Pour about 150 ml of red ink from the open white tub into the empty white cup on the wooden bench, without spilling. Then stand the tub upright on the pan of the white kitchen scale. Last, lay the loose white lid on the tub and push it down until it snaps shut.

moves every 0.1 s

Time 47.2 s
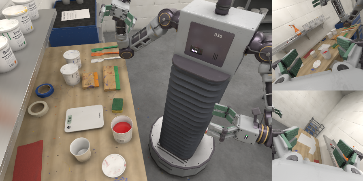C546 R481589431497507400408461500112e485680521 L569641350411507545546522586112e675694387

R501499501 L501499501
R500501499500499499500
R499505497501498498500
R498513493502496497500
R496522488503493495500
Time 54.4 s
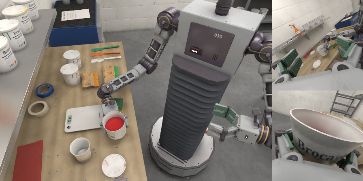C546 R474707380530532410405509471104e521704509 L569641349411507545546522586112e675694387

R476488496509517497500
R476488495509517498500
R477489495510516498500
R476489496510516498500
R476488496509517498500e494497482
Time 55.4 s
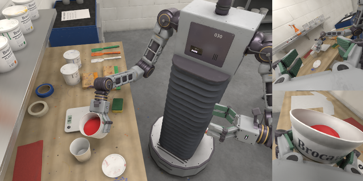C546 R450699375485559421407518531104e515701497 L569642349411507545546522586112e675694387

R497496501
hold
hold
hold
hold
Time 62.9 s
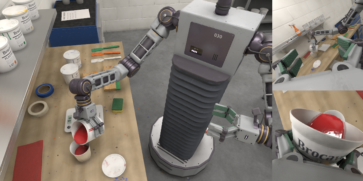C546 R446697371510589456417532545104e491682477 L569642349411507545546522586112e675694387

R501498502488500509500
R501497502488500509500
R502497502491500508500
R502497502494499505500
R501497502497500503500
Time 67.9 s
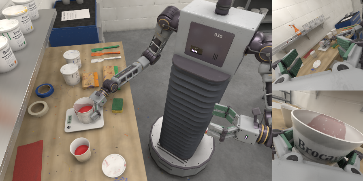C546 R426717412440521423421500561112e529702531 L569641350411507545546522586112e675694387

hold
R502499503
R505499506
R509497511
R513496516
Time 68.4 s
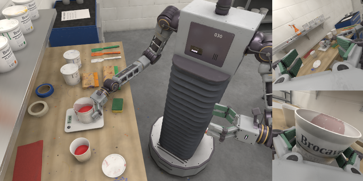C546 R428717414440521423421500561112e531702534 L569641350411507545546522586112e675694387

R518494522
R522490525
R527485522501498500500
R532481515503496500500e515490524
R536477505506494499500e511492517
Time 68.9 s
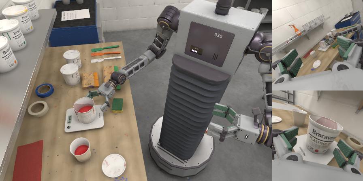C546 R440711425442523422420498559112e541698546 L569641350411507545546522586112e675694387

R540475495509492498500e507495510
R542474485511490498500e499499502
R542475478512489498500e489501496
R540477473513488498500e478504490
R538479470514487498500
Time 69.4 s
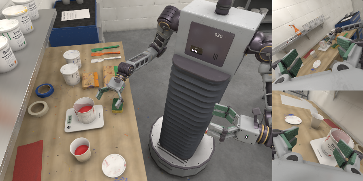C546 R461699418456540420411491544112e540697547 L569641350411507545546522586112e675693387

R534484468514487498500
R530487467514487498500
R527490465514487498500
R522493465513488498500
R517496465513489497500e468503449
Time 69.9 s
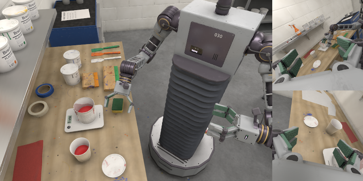C546 R476693399475561425403486520112e519699531 L569641349411507545546522586112e675694387

R515498465513489497500e473502445
R513501463512489498500e473497445
R509504462512489498500e474493447
R505506461512489498500
R503508458512489498500
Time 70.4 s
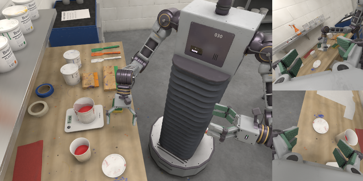C546 R482694378492578438401488497112e505697502 L569641349411507545546522586112e675694387

R500511457511490498500
R497513457511491498500
R495515460510491498500e493480447
R493515462509492498500e497479451
R492515466507493499500e498478456
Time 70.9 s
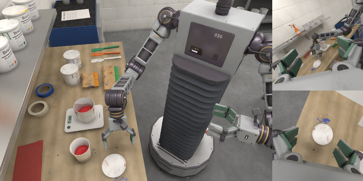C546 R480702355505589455403494478112e499687475 L569642349411507545546522586112e675694387

R491514468507494499500e498475458
R490514471506494499500e500474460
R490513473505495499500
R493511479504496500500
R495507486502498500500
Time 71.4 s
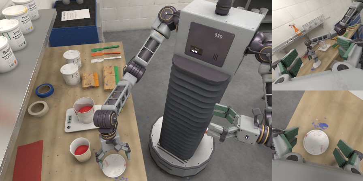C546 R476709340512594467406500466112e498674455 L569642349411507545546522586112e675694387

R497503494501499500500
hold
hold
hold
R500499501
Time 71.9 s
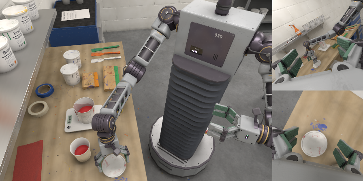C546 R476710338512594468406500465112e499671453 L569641349411507545546522586112e675694387

hold
R501500501
R501502499
R502506496
R503512493
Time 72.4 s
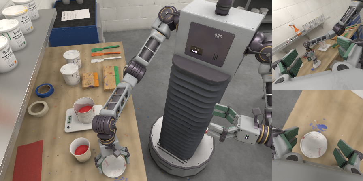C546 R476712336512594468406500465112e499671452 L569641349411507545546522586112e675694387

R505517490
R505521489499501501500
R505521490
R503519494
R501515497
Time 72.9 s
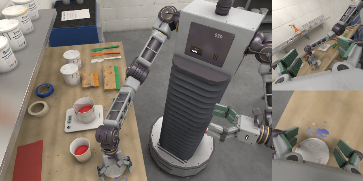C546 R479723330511594468406500466112e503669447 L569642349411507545546522586112e675694387

R500512502
R499508505
R498504507
R498500507
R499498506
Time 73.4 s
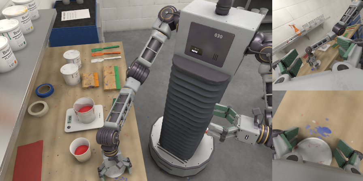C546 R478728332511594467406499466112e503670448 L569641349411507545546522586112e675694387

R500498504
hold
R500499502500500500491
hold
hold
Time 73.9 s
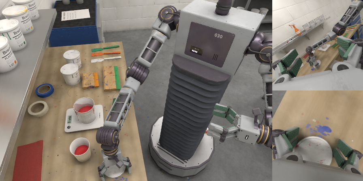C546 R478728332511594467406499466109e503670448 L569642349411507545546522586112e675694387

hold
hold
hold
R500495502
R500491502
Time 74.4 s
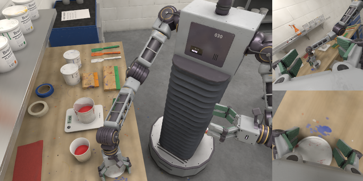C546 R478727332511594468406499466109e503670448 L569642349411507545546522586112e675694387

R499483504e500499499
R497476507500501500500
R494468513500503499500
R489461519500505499500
R486458525500506499500
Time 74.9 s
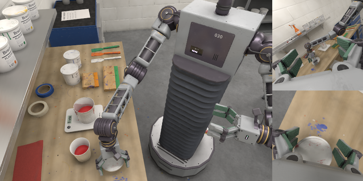C546 R475714337510594467405499470109e499673453 L569642349411507545546522586112e675694387

R483458530500507500500e487504517
R481458532501508500500e486502518
R480460534501508499500e478496521
R479462537501509499500e476494524
R477465539500509499500e479495524
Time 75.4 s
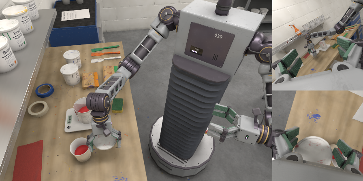C546 R465694354505594466401499485109e490674466 L569642349411507545546522586112e675694387

R476468541500510499500e477492528
R476472542501511499500e478492529
R475476543501511499500e483495528
R474480545501511500500e488499528
R473485547501511500500e491500530
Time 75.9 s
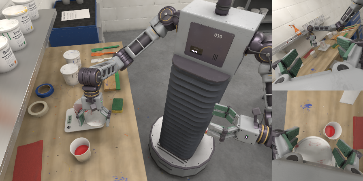C546 R452680375498594465400500504109e480672482 L569642350411507545546522586112e675694387

R472490548500512500500e493502532
R472497547500512499500e495503533
R473503547501512499500e497504533
R473509546501512500500e499504534
R475515544501511500500e502505534
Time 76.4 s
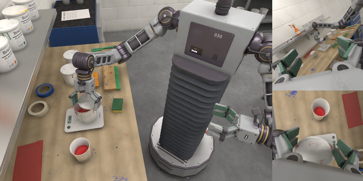C546 R437681400492594467403500526109e478674501 L569641350411507545546522586112e675694387

R478517538500510500500e504505530
R483516531500508500500e505504524
R488512522501506501500
R493508514
R497502507500502500500
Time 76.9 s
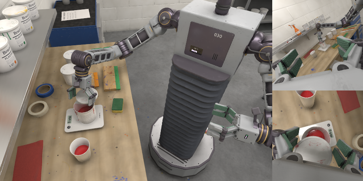C546 R428689414487594468408500538109e480676514 L569641350411507545546522586112e675694387

R500500503
R501499500500500500500
R502499500
hold
hold
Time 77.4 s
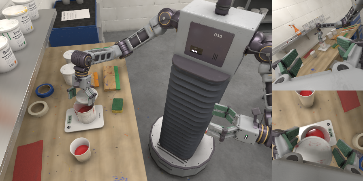C546 R428689415487594468408500539109e480676515 L569641350411507545546522586112e675694387

R500500498
R498502493
R496506487
R494509483
R494509483
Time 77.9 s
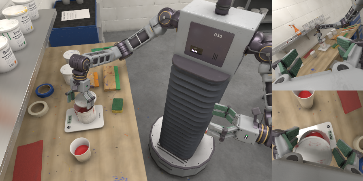C546 R426692410488594469408501539109e480676510 L569641350411507545546522586112e675694387

R495508485
R497505491
R499502496
R501500499
hold
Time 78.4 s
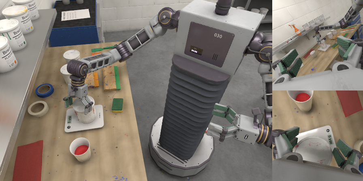C546 R424695405487594468408500538109e479676506 L569641350411507545546522586112e675694387

hold
hold
R500499500
R500500500
R501502501
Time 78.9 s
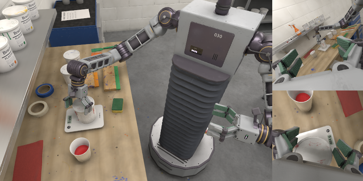C546 R424696404487594468408501538109e479676506 L569641350411507545546522586112e675694387

R501503501
R501503501
R501504501500500501510
hold
hold
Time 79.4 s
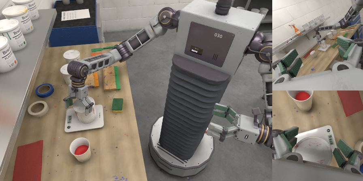C546 R424698405487594469408500538112e480676506 L569641350411507545546522586112e675694387

hold
hold
hold
hold
hold
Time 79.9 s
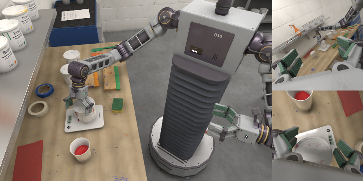C546 R424698405487594468408500538112e480676506 L569641350411507545546522586112e675694387

hold
hold
hold
R501496500
R500493500e500500493
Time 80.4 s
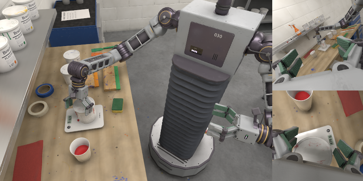C546 R424697405487594468408500538112e480676506 L569641350411507545546522586112e675694387

R501488500
R501484501500500500460
R502482504500500500460
R504483507500500500460
R506487510
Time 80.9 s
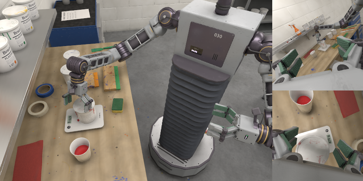C546 R425690406487594468408500539112e479675506 L569641350411507545546522586112e675694387

R507493512
R506498511500500499460
R505502509500500499460
R504506507500500500460
R503507505500500500460e504505501
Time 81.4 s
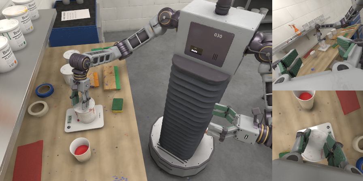C546 R427690411487594468408500539046e480676511 L569641350411507545546522586112e675694387

R502506503500500500460
R502506501500500500472
R502504500
R502504500
hold
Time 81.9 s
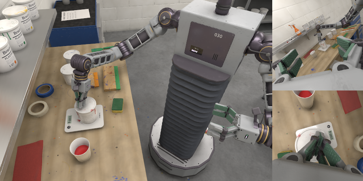C546 R427692411487594468408500539000e481677512 L569641350411507545546522586112e675694387

R501504500
hold
hold
hold
R501505500
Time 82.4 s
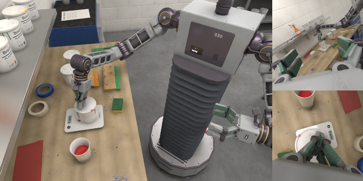C546 R427692411487594468408500539000e480677511 L569641350411507545546522586112e675694387

R501506500
R501509500
R501512500
R501515501
R501517501
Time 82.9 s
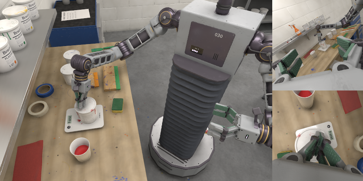C546 R427693411487594468408500539000e481677512 L569641350411507545546522586112e675694387

R501520500
R501523500
R501524500
R501525500
hold
